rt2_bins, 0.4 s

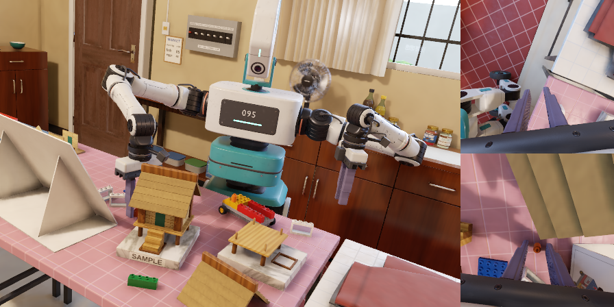R 508 -223 818, 0 0 -100, 89 -46 0, 36. L 300 348 908, 0 0 -100, 97 26 0, 27. Base. Camera 1474 228 1371, -93 -19 -31, -24 96 13

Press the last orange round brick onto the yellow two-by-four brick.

0 128 128 128 128 128 126 254 128 128 128 128 128 128 200 128 128 128
